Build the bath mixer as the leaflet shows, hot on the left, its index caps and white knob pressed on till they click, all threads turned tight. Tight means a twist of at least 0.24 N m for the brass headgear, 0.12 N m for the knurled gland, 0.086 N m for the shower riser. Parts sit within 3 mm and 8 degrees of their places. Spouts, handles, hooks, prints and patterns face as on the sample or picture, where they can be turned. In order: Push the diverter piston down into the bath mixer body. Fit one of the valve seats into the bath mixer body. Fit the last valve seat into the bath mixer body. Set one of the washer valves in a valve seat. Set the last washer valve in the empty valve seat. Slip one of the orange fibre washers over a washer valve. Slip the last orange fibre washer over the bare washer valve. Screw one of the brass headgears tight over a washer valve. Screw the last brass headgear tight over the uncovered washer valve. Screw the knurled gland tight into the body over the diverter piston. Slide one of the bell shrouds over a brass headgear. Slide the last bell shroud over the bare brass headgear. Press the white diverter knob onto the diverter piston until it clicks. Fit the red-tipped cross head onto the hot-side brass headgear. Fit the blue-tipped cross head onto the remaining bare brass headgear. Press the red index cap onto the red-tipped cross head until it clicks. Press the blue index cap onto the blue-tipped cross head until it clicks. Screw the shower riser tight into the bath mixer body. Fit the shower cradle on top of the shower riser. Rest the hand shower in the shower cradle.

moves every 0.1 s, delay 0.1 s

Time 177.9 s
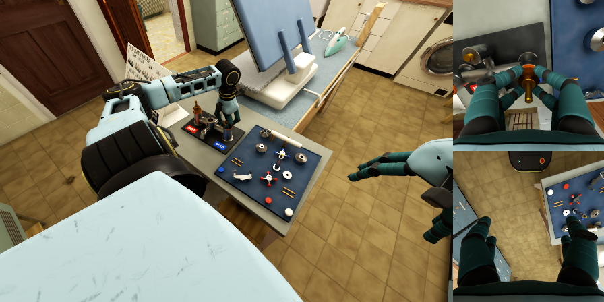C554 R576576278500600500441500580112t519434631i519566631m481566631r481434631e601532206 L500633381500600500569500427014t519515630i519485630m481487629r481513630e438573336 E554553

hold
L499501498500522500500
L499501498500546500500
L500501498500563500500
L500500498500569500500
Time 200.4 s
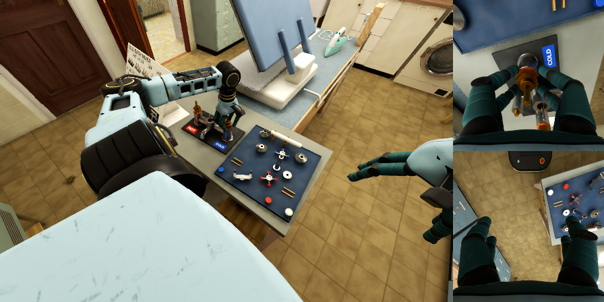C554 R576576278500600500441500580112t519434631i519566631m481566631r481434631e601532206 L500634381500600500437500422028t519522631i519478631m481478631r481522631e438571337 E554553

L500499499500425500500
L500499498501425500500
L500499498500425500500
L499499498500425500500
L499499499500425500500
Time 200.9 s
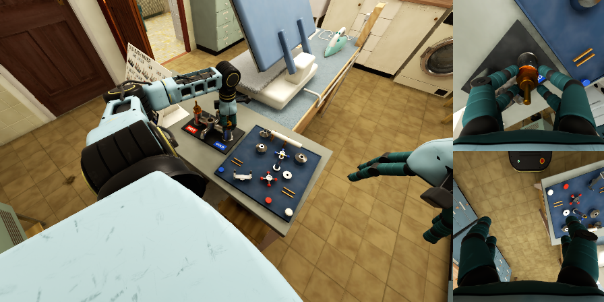C554 R576576278500600500441500580112t519434631i519566631m481566631r481434631e601532206 L501634381500600500540500408028t519522631i519478631m481478631r481522631e439575336 E554553

L499499498500425500500
L500499498500426501500
L500499498500443501500e504509498
L500499499500466500500
hold
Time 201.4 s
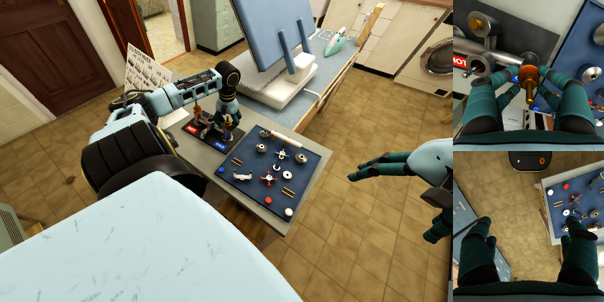C554 R576576278500600500441500580112t519434631i519566631m481566631r481434631e601532206 L501634381500600500599500483028t519522631i519478631m481478631r481522631e440580334 E554553

hold
L499499498
hold
hold
Lt500492500i500508500m500506500r500492500
Lt500489500i500511500r500489500
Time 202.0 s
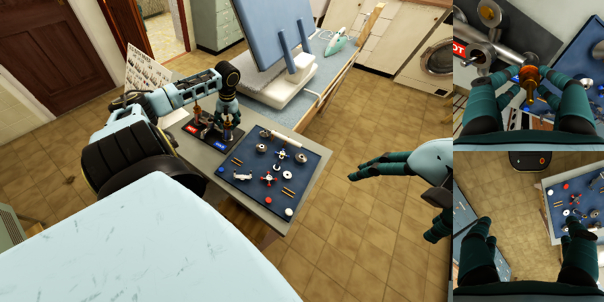C554 R576576278500600500441500580112t519434631i519566631m481566631r481434631e601532206 L500634381500600500599500490026t519521631i519479631m481479631r481521631e440579334 E554553

Lt500495500
Lt500502500i500505500m500506500r500495500
Lt500501499i500501500m500504500r500499500
Lt500491497i500509496m500509496r500492496
Lt500485495i500515493m500514493r500485493
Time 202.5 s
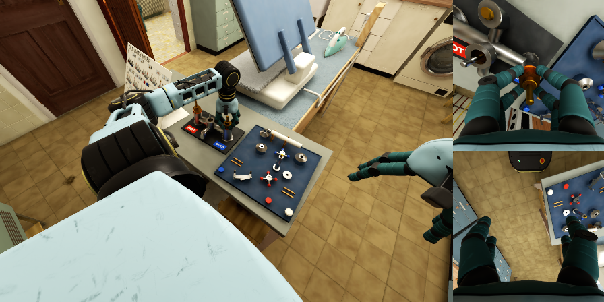C554 R575576278500600500441500580112t519434631i519566631m481566631r481434631e601532206 L500634381500600500599500490015t519518631i519486631m481487631r481513631e440579334 E554553

Lt500485495i500516492m500514493r500484492
L499499498501507500500t500487495i500518492m500512494r500484493
L499498498501529500500t499490496i500515494m500509496r500487494
L499498498501552500500t499489495i500517492m500511494r500485493
L499498498500567500500t499487495i500519491m500513494r500483492
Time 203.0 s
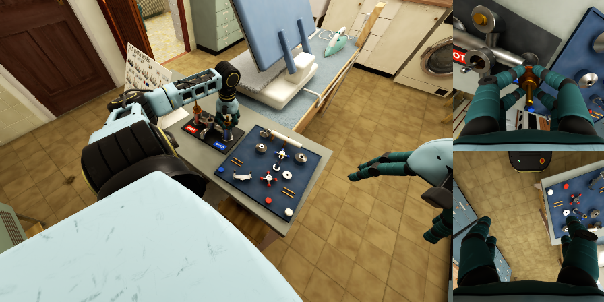C554 R575576278500600500441500580112t519434631i519566631m481566631r481434631e601531206 L500634381500600500596500473009t519513630i519488630m481491629r481510629e439579334 E554553

L499498498500573500500t499487494i500521490m500515493r500482491
L499498498500575500500
L499498498500575500500
L499498497500575500500
L499499497500575500500
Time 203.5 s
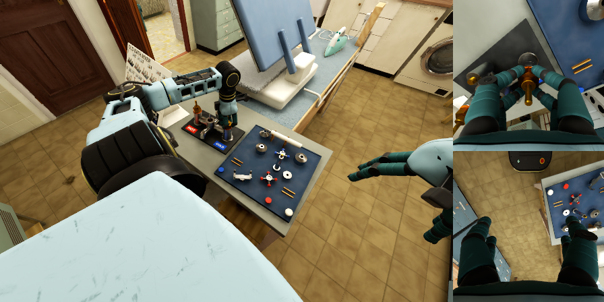C554 R575576278500600500441500580112t519434631i519566631m481566631r481434631e601531205 L500634381500600500524500403008t519512630i519487630m481491629r481509629e438574335 E554553

L499498497500575500500
L499499497500575500500
L499499497500575500500
L499499497500576500500
L499499496500576500500
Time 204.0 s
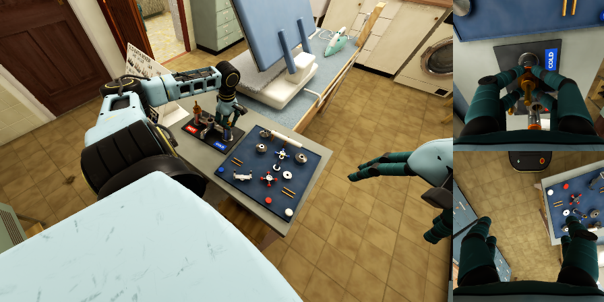C554 R575576277500600500441500580112t519434631i519566631m481566631r481434631e601531205 L500634381501600500418501442008t519511629i519487631m481491629r481509629e438570337 E554553

L499499496500575501500
L499499496500575501500
L499499496500575501500
L499499496500575500500
L499499496500575500500
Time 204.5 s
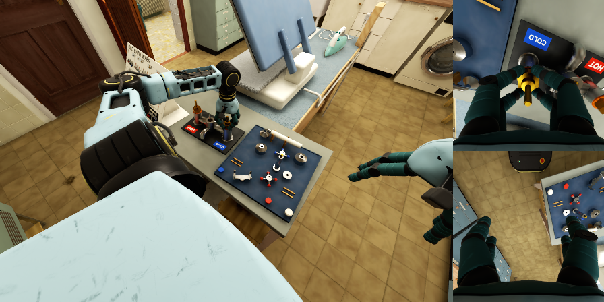C554 R575576277500600500441500580112t519434631i519566631m481566631r481434631e601531205 L501634381500600500411500545007t519511629i519488631m481491629r481509629e438568337 E554553

L498499496500576500500
L498499496500576500500
L498499496500576500500
L498499497500575500500
L498499497500575500500
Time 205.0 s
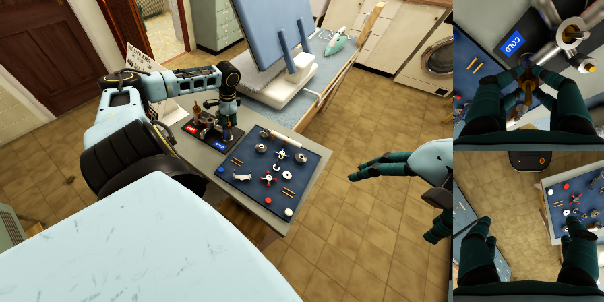C554 R575576277500600500441500580112t519434631i519566631m481566631r481434631e600531205 L500634381500600500500500600007t519511629i519488631m481491629r481509629e438567338 E554553

L498499497501568500500
L498499497500546500500
L498499497500524500500
hold
hold
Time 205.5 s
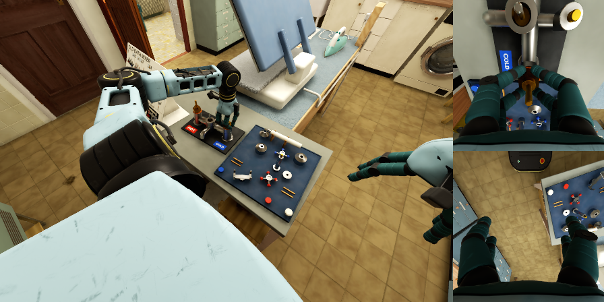C554 R575576278500600500441500580112t519434631i519566631m481566631r481434631e600531206 L501634381500600500558500581006t520511629i519488631m481491629r481509629e438566338 E554553

hold
L499499498500500500500
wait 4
L499499498500500500500
hold
hold
hold
Lt499490496i500518491m500513493r500484492
Lt499497498i500509495m500505497r500493496
Lt499507501i500496499m500493501r500506500
Lt499511502i500490501m500487502r500512502
Lt499512502i500489501m500486502r500513502
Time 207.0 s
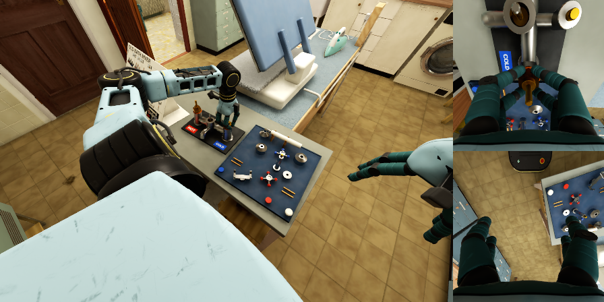C554 R575576278500600500441500580112t519434631i519566631m481566631r481434631e601532206 L501634381500600500558500581009t519512629i519487630m481490629r481510629e438566338 E554553

Lt499510502i500490501m500487502r500513502
L500499499t500504501i500496501m500495501r500507501
Lt500499500i500499500m500499500r500502500
L500499498500491500500i500501500r500499500
L499499498500470500500
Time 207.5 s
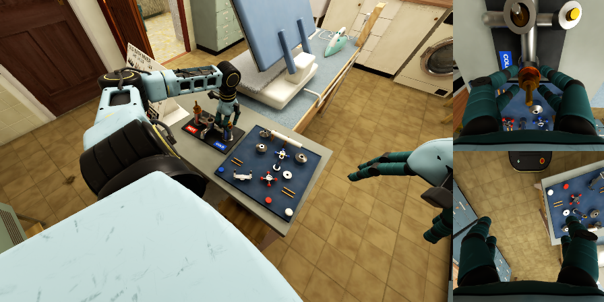C554 R576576278500600500441500580112t519434631i519566631m481566631r481434631e601532206 L501634381500600500558500581030t519523631i519477631m481477631r481524631e438567338 E554553

L498499498500449500500m500501500
L498499498500435500500
L499499498500430500500
L499499498500428500500
L499499498499428500500
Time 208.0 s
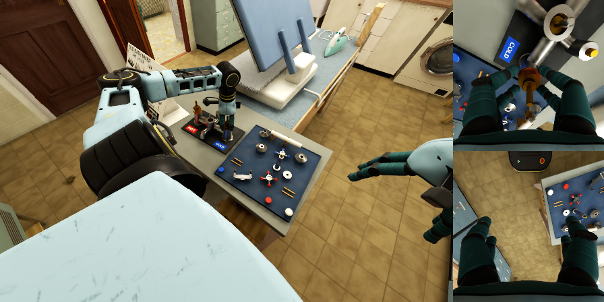C554 R576576278500600500441500580112t519434631i519566631m481566631r481434631e601532206 L501634381500600500484500599028t519522631i519478631m481478631r481523631e438567338 E554553

L499499499499428500500
L499499499500428500500
L499499498500428500500
L500499498500428500500
L500499498500429500500
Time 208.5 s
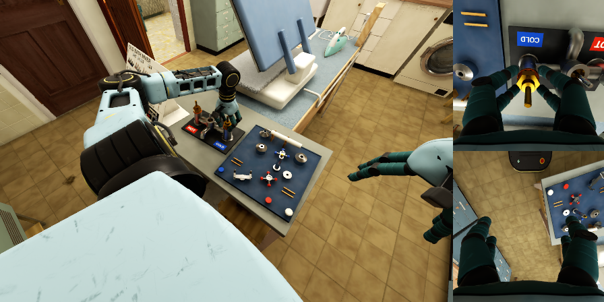C554 R576576278500600500441500580112t519434631i519566631m481566631r481434631e601532206 L500634381500600500406500535028t519522631i519478631m481478631r481522631e438568337 E554553

L500499499500429500500
L499499499500428500500
L499499499500428500500
L499499498500428500500
L500499498500428500500
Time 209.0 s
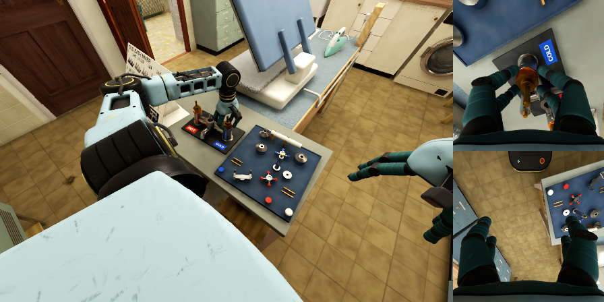C554 R576576278500600500441500580112t519434631i519566631m481566631r481434631e601532206 L500634381500600500416500445028t519522631i519478631m481478631r481522631e438570337 E554553

L500499498500428500500
L499499499500428500500
L499499499500428500500
L499499498500437500500
L500499498500459500500
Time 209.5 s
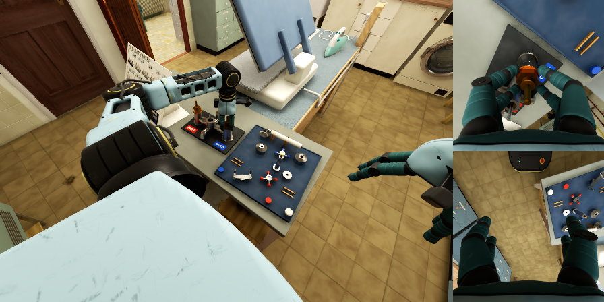C554 R576576278500600500441500580112t519434631i519566631m481566631r481434631e601532206 L500634381500600500516500401028t519522631i519478631m481478631r481522631e439574336 E554553

L500499498501480500500
hold
hold
L499499499500500500500
hold
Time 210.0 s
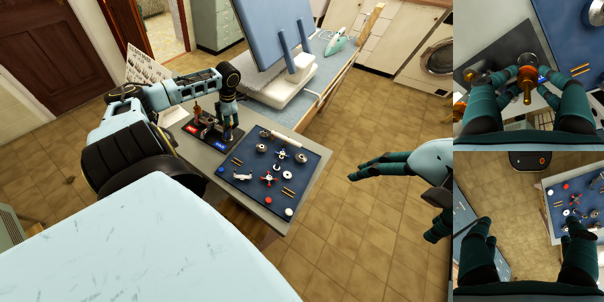C554 R576576278500600500441500580112t519434631i519566631m481566631r481434631e601532206 L501634381500600500541500409028t519522631i519478631m481478631r481522631e439575336 E554553

hold
Lt500496500i500504500m500503500r500497500
Lt500494500i500506500m500506500r500494500
Lt500495499i500508498m500508498r500492498
Lt500495500i500505500m500505500r500495500
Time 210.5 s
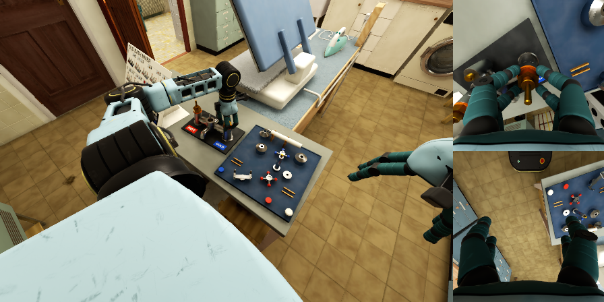C554 R576576278500600500441500580112t519434631i519566631m481566631r481434631e601532206 L500634381500600500541500409020t519518631i519482631m481482631r481518631e439575336 E554553

Lt500495500i500501500m500504500r500496500
Lm500503501r500497501
Lt500496500m500504501r500496501
Lt500495498i500508497m500505498r500495498
Lt500491495i500516494m500512494r500488494
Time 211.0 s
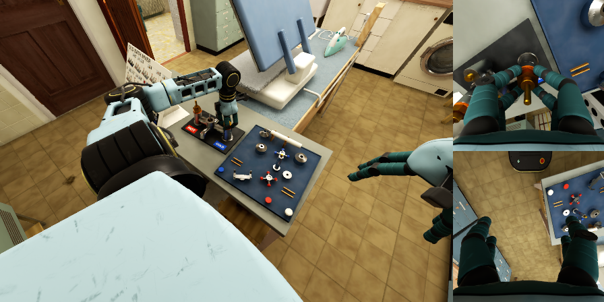C554 R575576278500600500441500580112t519434631i519566631m481566631r481434631e601532206 L500634381500600500541500409016t519514632i519483631m481487631r481512631e439575336 E554553

Lt500489495i500518493m500514493r500487493
Lt500489496i500517494m500513494r500488495
L499498498500510500500
L499498498500522500500
L499499498500532500500
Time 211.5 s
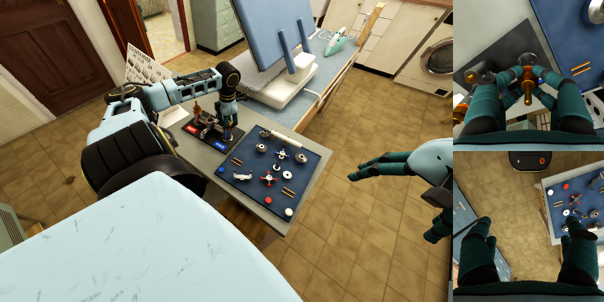C554 R575576278500600500441500580112t519434631i519566631m481566631r481434631e601532206 L500634381500600500536500407011t520512631i519485631m481489630r481510630e439575336 E554553

L499499498500537500500
L499499498500538500500t499490496i500517493m500513494r500488494
L500499498500539500500
L500499498500539500500t499488495i500519491m500516493r500486493
L499499497500539500500t499491496i500516493m500512495r500489495
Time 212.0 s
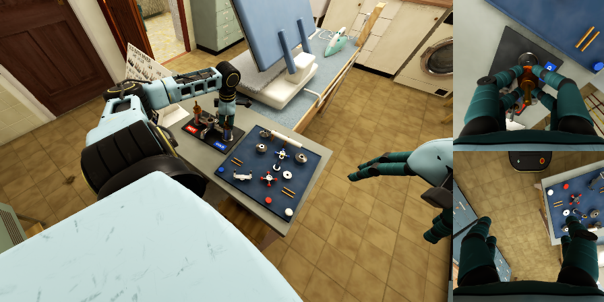C554 R576576278500600500441500580112t519434631i519566631m481566631r481434631e601532206 L501634381500600500477500403011t520512631i519485631m481489630r481510630e438573336 E554553

L499499497500539500500t499490496i500517493m500513494r500488494
L500499497500538500500t499489495i500520491m500516492r500486493
L500499497500538500500t499487494i500522490m500518491r500484492
L500499497500539500500i500523489m500519491r500483491
L500499497500539500500
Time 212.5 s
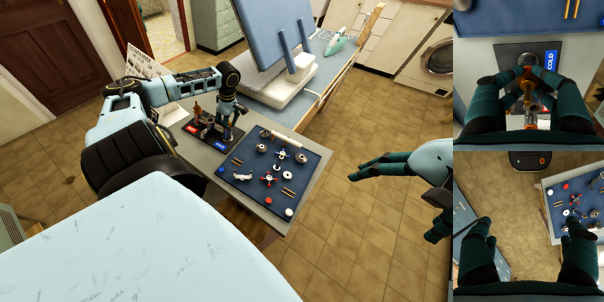C554 R576576278500600500441500580112t519434631i519566631m481566631r481434631e601532205 L501634381500600500429500430011t520512630i519485631m481489630r481510630e438571337 E554553

L500499497500539500500t499487494
L500499496500539500500
L500499496500539500500
L500499496500539500500
L499499496500539500500
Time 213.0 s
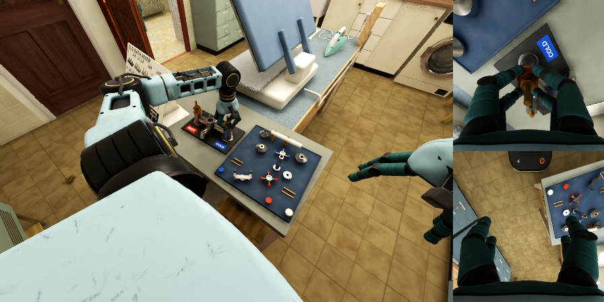C554 R576576277500600500441500580112t519434631i519566631m481566631r481434631e601532205 L501634381500600500402500479010t520512630i519485631m481489630r481510630e438570337 E554553

L499499496500539500500
L499499496500538500500
L499499496499528500500
L499499496499516500500
hold
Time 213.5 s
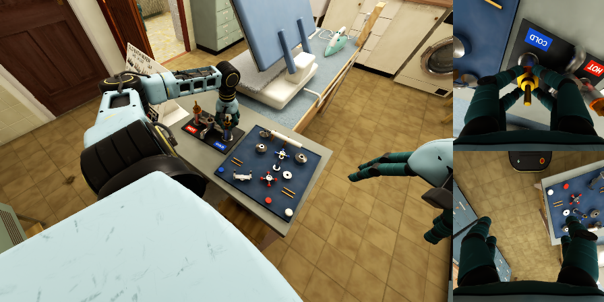C554 R575576277500600500441500580112t519434631i519566631m481566631r481434631e601531205 L500634381500600500403500523010t520512630i519485631m481489630r481510630e438569337 E554553

hold
hold
hold
L499500495500506500500
L499500495500513500500
L499501495500517500500
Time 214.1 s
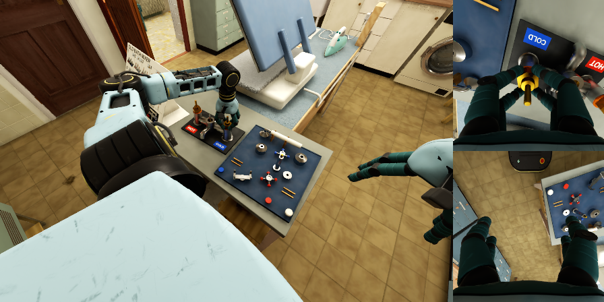C554 R575576277500600500441500580112t519434631i519566631m481566631r481434631e601531205 L501634381500600500405500530010t520512630i519485631m481489630r481510630e438568337 E554553

L499501495499518500500
L499501495499513500500
hold
hold
hold
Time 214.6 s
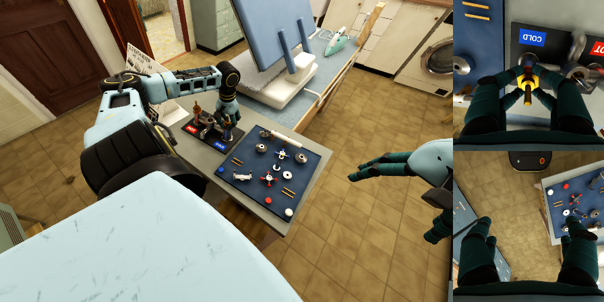C554 R575576277500600500441500580112t519434631i519566631m481566631r481434631e601531205 L501634381501600500412500547010t520512630i519486631m481490630r481510630e438568337 E554553

hold
L498501495500505501500
L498501495500511501500
L498501495500515500500
L498501496499515500500
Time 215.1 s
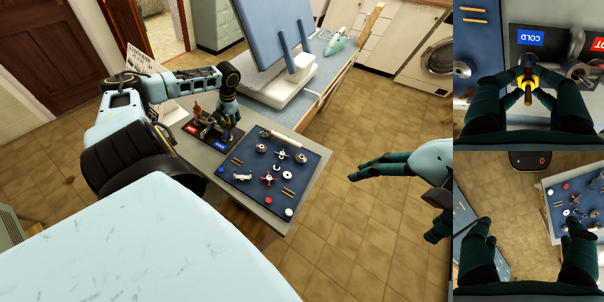C554 R575576277500600500441500580112t519434631i519566631m481566631r481434631e600531205 L501634381500600501417500556010t521512630i519486631m481490630r481510630e438568337 E554553

L498501496499511500500
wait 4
L497500496t499490496i500519491m500514493r500485493
Lt499499499i500508496m500503498r500496498
Lt499509501i500495500m500490501r500509501
Lt499513502i500490501m500485502r500514502
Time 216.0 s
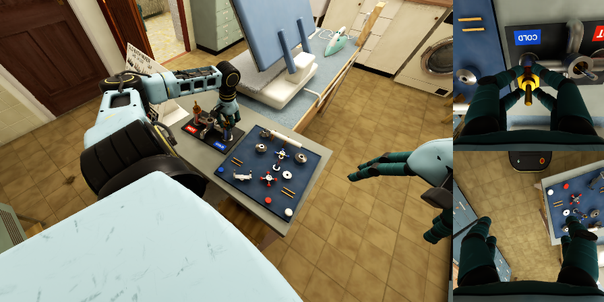C554 R575576277500600500441500580112t519434631i519566631m481566631r481434631e600531205 L501634381501600500422501563009t522511630i519486631m481491630r481510629e438568337 E554553

L497499496t499514502i500489501m500483502r500515502
Lt498508500m500485501
Lt498502500i500497500m500488500r500504500
Lm500497500
Lm500502500r500499500
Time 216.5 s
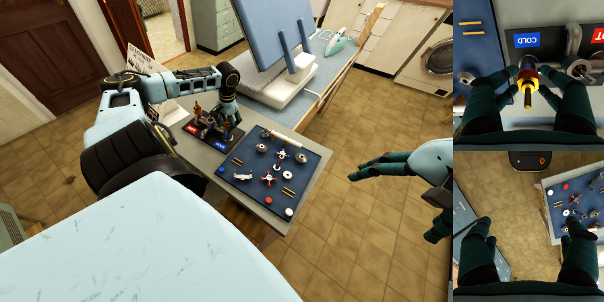C554 R576576278500600500441500580112t519434631i519566631m481566631r481434631e601532206 L500635381500600499423500563033t519525631i519476631m481472631r481525631e438568338 E554553

Lm500504500
L500499499
L500499499m500502500
hold
hold
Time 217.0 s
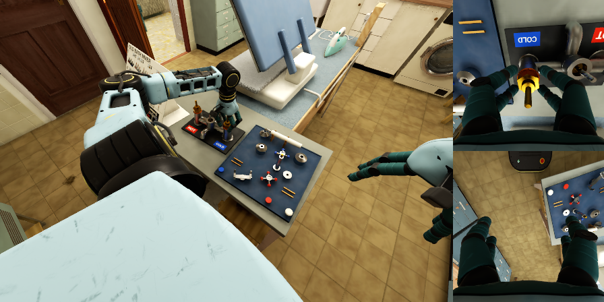C554 R576576278500600500441500580112t519434631i519566631m481566631r481434631e601532206 L501635381500600499423500563032t519524631i519476631m481475631r481524631e438568338 E554553

L500491499
L500482499
L500469499
L501460497500499500500
L509454489500494500500
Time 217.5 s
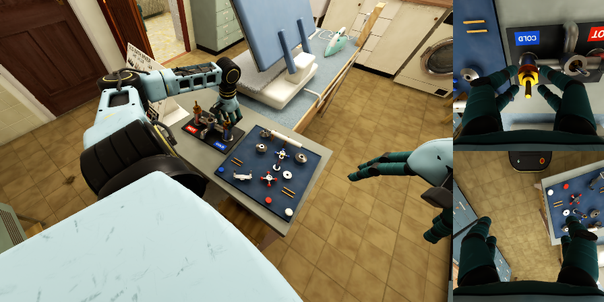C554 R576576278500600500441500580112t519434631i519566631m481566631r481434631e601532206 L501628381500600500422500563032t519524631i519476631m481476631r481524631e438565338 E554553

L520453480500487500500
L532461469500480500500
L542472462500474500500
L549483457500470500500e537530507
L552491454500468500500e541523508
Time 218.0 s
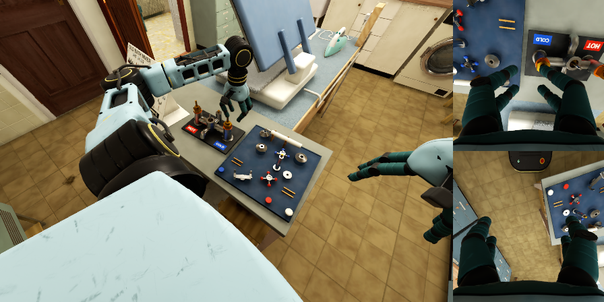C554 R576576278500600500441500580112t519434631i519566631m481566631r481434631e601532206 L512612372500600500409500542032t519524631i519476631m481476631r481524631e445570340 E554553

L553498453500468500500e542517507
L552502453499468500500e543512506
L552507453499468499500e544509505
L552511453499468499500e546511502
L551516454500468499500e546511499
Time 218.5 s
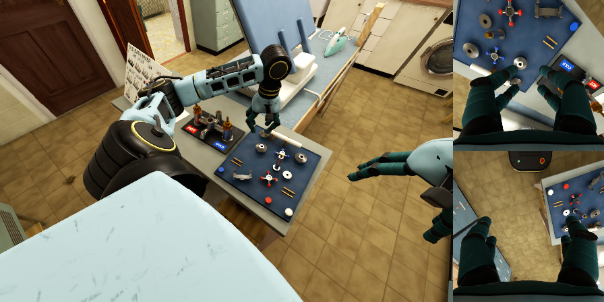C554 R575576278500600500441500580112t519434631i519566631m481566631r481434631e601532206 L534613353499600500400499497032t519524631i519476631m481476631r481524631e463576343 E554553

L550521456500469499500e546513495
L547528457500470499500
L544535460500473499500
L535543468500478499500
L524550476499485499500
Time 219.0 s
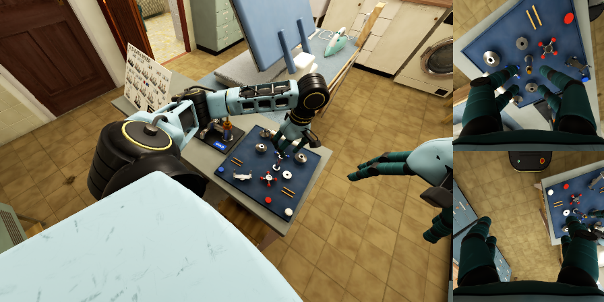C554 R575576278500600500441500580112t519434631i519566631m481566631r481434631e600531206 L554623336499600500411500455032t519524631i519476631m481476631r481524631e481583339 E554553

L513551486499491499500
L505547493
L500537498
L498528499
L499516499
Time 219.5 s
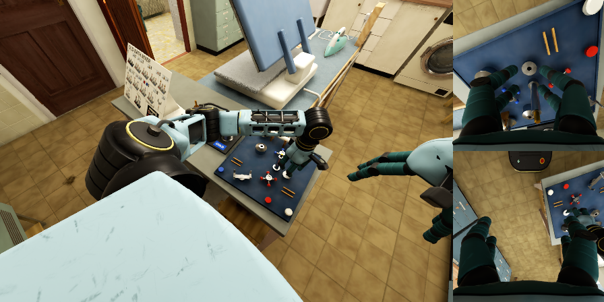C554 R575576278500600500441500580112t519434631i519566631m481566631r481434631e600531206 L559641331500600499416499446032t519524631i519476631m481476631r481524631e483589335 E554553

L499508499
hold
hold
hold
hold
hold
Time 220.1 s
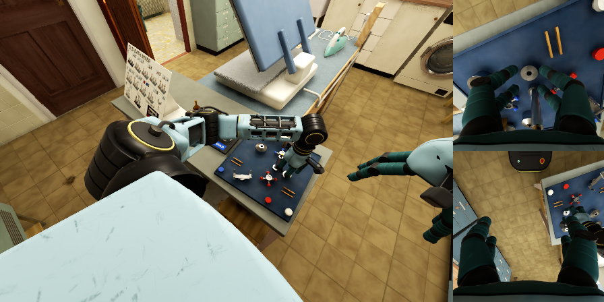C554 R575576278500600500441500580112t519434631i519566631m481566631r481434631e600531206 L559645331500600500416500446032t519524631i519476631m481476631r481524631e482590334 E554553

L499507499t500499500i500501500m500501500r500499500
L499515499501500500500
L499519499
L499517499
L499510499
hold
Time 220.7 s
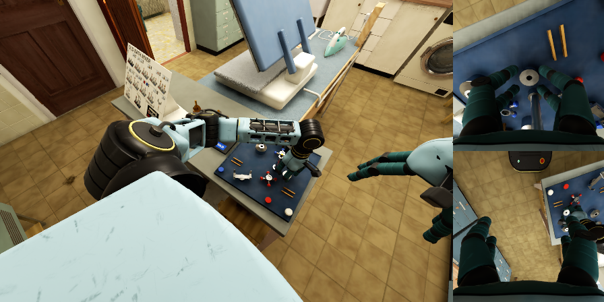C554 R575576278500600500441500580112t519434631i519566631m481566631r481434631e600531206 L559651331500600500416500446030t519523631i519477631m481477631r481523631e482592333 E554553

L499501499
hold
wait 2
Lt500495500i500505500m500505500r500495500
hold
Lt500495500i500505500r500495500
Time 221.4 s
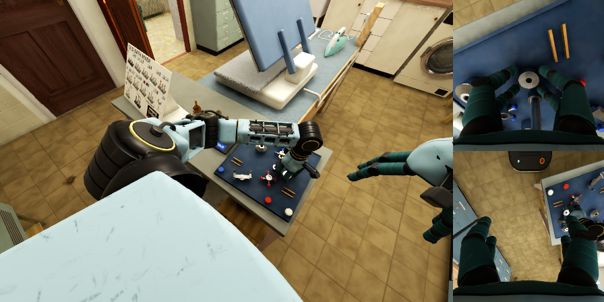C554 R575576278500600500441500580112t519434631i519566631m481566631r481434631e600531206 L559652331500600500416500446026t519521631i519478631m481479631r481521631e482592333 E554553

Lt500495500i500505500m500505500r500495500
Lt500495500i500505500m500505500r500495500
Lt500495500i500505500r500495500
L500499499t500494500i500505500m500505500r500495500
Lt500499500i500505500m500505500r500495500
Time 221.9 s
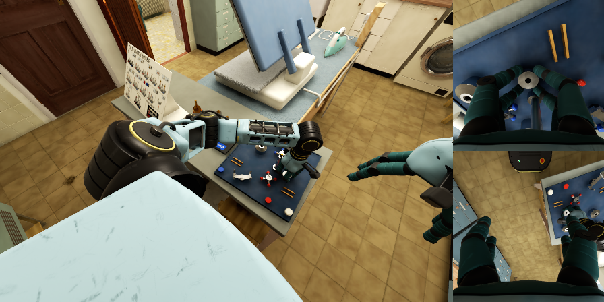C554 R575576278500600500441500580112t519434631i519566631m481566631r481434631e600531206 L559652331500600500416500446013t519514631i519485631m481485631r481514631e482592333 E554553

Lt500497498i500505498m500504498r500496498
Lt500493497i500511495m500510496r500491496
Lt500491496i500511495m500510495r500490495
Lt500492497
Lt500493497
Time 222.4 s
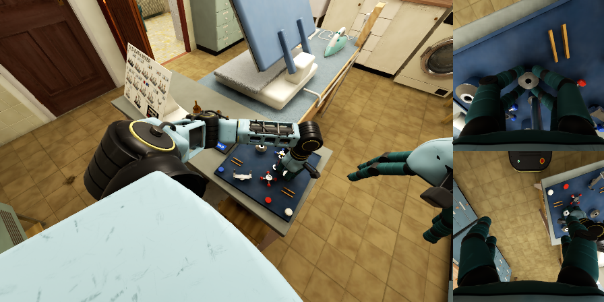C554 R575576278500600500441500580112t519434631i519566631m481566631r481434631e600531206 L559652331500600500416500446008t519512631i519488631m481487630r481512630e482592333 E554553

hold
hold
L499492499
L499485499
L500474499
L499465499
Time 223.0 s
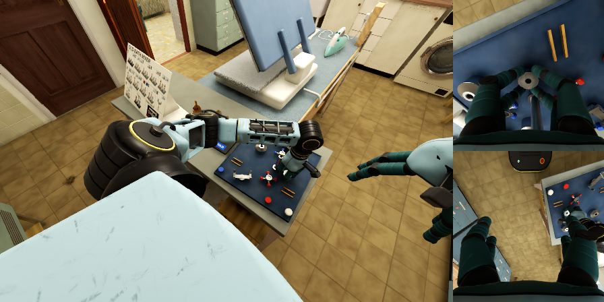C554 R575576278500600500441500580112t519434631i519566631m481566631r481434631e600531206 L559649331500600500416500446008t519512630i519488631m481487630r481511630e482591333 E554553

L499454500500499500500t499493497i500512495m500511496r500490496
L495447502500497500500t499492497i500513494m500512495r500488495
L485446511500487500500t499491496i500515493m500514494r500487494
L472450521500477501500e480482514
L460459530499466501500e467483514
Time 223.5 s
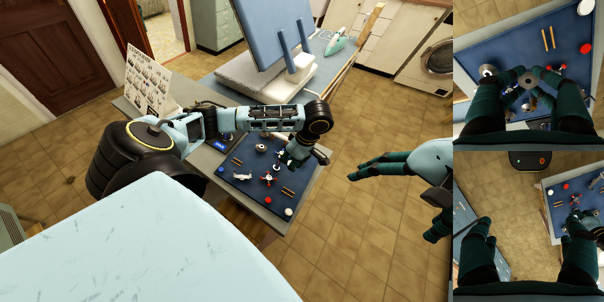C554 R575576278500600500441500580112t519434631i519566631m481566631r481434631e600531206 L556630334501600500421501439008t519512630i519488630m481488630r481511630e479586338 E554553

L452467536499460501500e459483513
L447475539500456501500e454483510
L446481541500455501500
L445485542500454501500
L445487542500453501500
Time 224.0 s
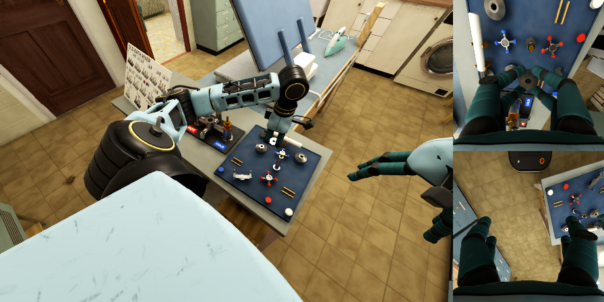C554 R575576278500600500441500580112t519434631i519566631m481566631r481434631e601531206 L536618349500600500468500405008t519512630i519488630m481488630r481511630e459578342 E554553

L445490541500453501500
L445491541500453501500
L444493541501453501500
L444495542501453501500
L445497541501454500500
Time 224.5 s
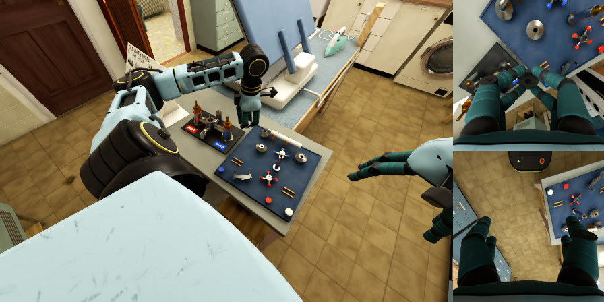C554 R575576278500600500441500580112t519434631i519566631m481566631r481434631e601531206 L515614365500600499529499404008t519512630i519488630m481488630r481511630e443567340 E554553

L445499541500454500500
L447501540501455500500
L449504539501457501500
L455507534501462501500
L462509527501468501500
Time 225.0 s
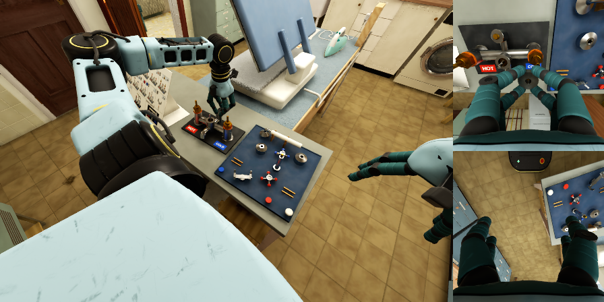C554 R576576278500600500441500580112t519434631i519566631m481566631r481434631e601532206 L491615385500600499585500448008t519512630i519488630m481488630r481511630e433544337 E554553

L473512518501477500500
L482512511501486500500
L491508505500493500500
L496504501
hold
